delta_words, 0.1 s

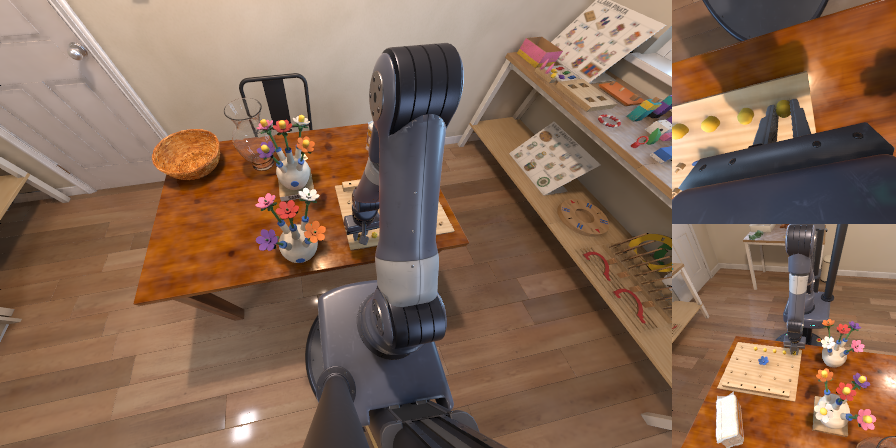R 85 716 368, 0 100 0, -97 0 -24, 20. Base. Head -8 60. Camera 745, 0 86 50, 100 0 0

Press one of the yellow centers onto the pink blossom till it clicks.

R left 4 up 25 tipaway 0 close 20
